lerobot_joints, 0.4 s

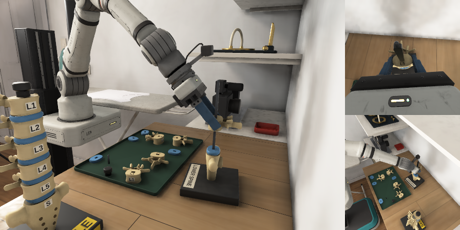R joints 21 34 89 -135 -29 -67, 750 -181 1001, 64 13 -76, 19 -98 0, 51. Torso joints 455. Camera 875 -694 1163, -41 87 -28, 90 43 1
{"j1.pos": 21.0, "j2.pos": 33.6, "j3.pos": 88.8, "j4.pos": -134.5, "j5.pos": -29.3, "j6.pos": -66.8, "grip.pos": 46, "t1.pos": 454.7}

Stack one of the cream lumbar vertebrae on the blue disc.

{"j1.pos": 20.9, "j2.pos": 37.5, "j3.pos": 91.4, "j4.pos": -124.6, "j5.pos": -25.1, "j6.pos": -77.8, "grip.pos": 56, "t1.pos": 454.7}
